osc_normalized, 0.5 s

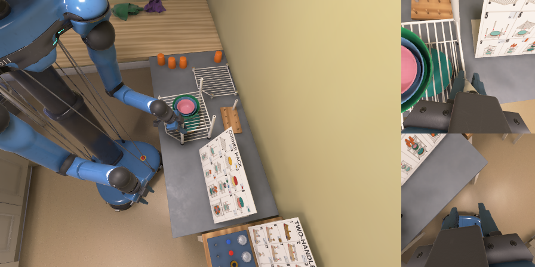R 490 -107 1019, 33 6 -94, 18 -98 0, 44. L 419 267 994, 44 26 -86, 51 -86 0, 18. Base. Camera 717 -148 1997, -19 40 -90, 83 55 7

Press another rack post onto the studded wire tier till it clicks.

[0.000, 0.000, 0.000, 0.000, 0.000, 0.000, 0.07, 0.001, 0.000, 0.049, 0.000, 0.000, 0.000, 1.00, 0.000, 0.000, 0.000]
